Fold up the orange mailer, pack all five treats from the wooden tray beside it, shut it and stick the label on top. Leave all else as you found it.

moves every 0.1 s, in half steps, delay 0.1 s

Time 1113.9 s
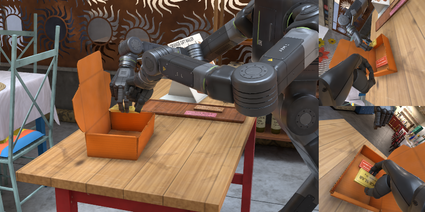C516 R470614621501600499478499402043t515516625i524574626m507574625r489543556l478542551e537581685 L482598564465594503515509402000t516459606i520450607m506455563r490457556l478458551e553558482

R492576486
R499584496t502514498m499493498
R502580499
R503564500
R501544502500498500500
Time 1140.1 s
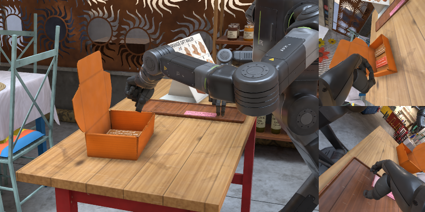C516 R566634681499600499471498404063t515508624i524586625m506586626r490541566l479539560e644580693 L483598564465594503515509402000t516459606i520450607m506455563r490457556l478458551e553558482

R492516503
R483506510
R477500516
R475500523
R474500526
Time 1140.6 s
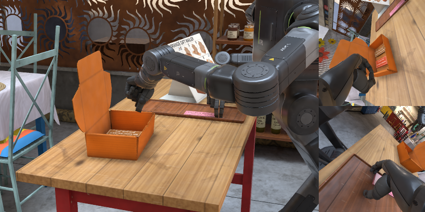C516 R563636684500600498471499404063t516508624i524586625m506586626r490541566l479539560e640581696 L483598564465594503515509402000t516459606i520450607m506455563r490457556l478458551e553558482

R476500528
R477500526t499500500
R476500528
R476500528
R479498525t498499500
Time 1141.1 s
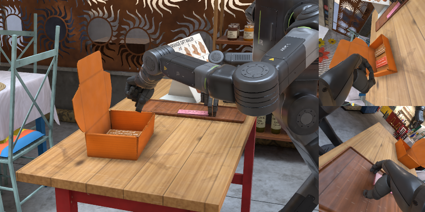C516 R557636691500600498471499404063t516508624i524586625m506586626r490541566l479539560e634582700 L483598565465594503515509402000t516459606i520450607m506455563r490457556l478458551e553558482

R487486517
R494472505
R486464498t501500500
R472466498t501500500
R452468502
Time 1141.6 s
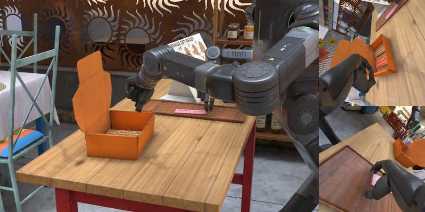C516 R553631693500600498472498404063t515508625i524586625m506586626r490541566l479539560e631581704 L483598565465594503515509402000t516459606i520450607m506455563r490457556l478458551e553558482

R441472504
R438474503
R442476502
R464482501
hold
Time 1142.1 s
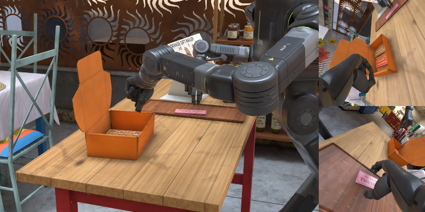C516 R540625694500600498472498404063t515508625i524586625m506586626r490541566l479539560e619582711 L483598565465594503515509402000t516459606i520450607m506455563r490457556l478458551e553558482

R499498498
hold
hold
R499498498
R498502497500498500500
R489518488500490500500
